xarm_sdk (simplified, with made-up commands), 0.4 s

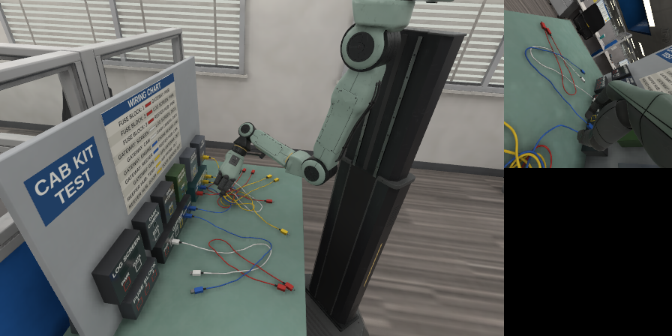R 329 -350 135, 32 -22 -92, 70 71 8, 16, tips 19 32 149, 20 81 150, 8 52 89, -13 48 79. Base. Camera 742 466 816, -47 -70 -53, -84 54 4
arm.set_servo_cartesian([328.5, -350.5, 134.5, 175.3, 22.3, 133.8])
arm.set_gripper_position(115)
arm.move_thumb(19.4, 31.7, 148.9)
arm.move_index(20.0, 80.7, 150.3)
arm.move_middle(8.1, 52.2, 89.2)
arm.move_ring(-13.4, 48.1, 79.5)
base.move(0.0, 0.0, 0.0)

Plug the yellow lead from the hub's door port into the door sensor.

arm.set_servo_cartesian([330.6, -301.5, 128.2, 173.2, 6.9, 126.5])
arm.set_gripper_position(114)
arm.move_thumb(19.1, 32.1, 148.9)
arm.move_index(19.9, 80.6, 150.4)
arm.move_middle(8.0, 52.4, 88.8)
arm.move_ring(-13.4, 48.9, 79.0)
